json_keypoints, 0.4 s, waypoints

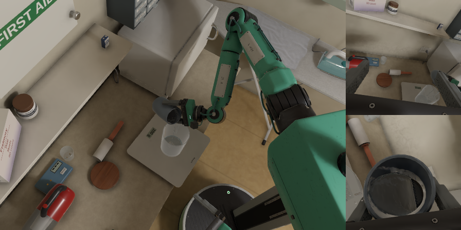R 380 -465 251, 81 -45 -38, 16 -46 87, 81. L 507 -4 584, 43 -83 -35, -84 -51 18, 110. Camera 672 87 1399, -24 -41 -88, -95 27 13
{"right": {"points": [283.4, -410.8, 296.6, 372.1, -441.8, 206.6, 388.2, -488.0, 294.7]}, "left": {"points": [455.6, 95.6, 626.9, 453.0, -37.3, 596.3, 561.8, 29.6, 572.4]}}

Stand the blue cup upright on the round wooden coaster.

{"right": {"points": [287.1, -424.4, 311.6, 369.3, -437.1, 214.0, 389.0, -495.6, 280.1]}, "left": {"points": [455.6, 95.9, 626.8, 453.0, -37.1, 596.3, 561.9, 29.8, 572.5]}}
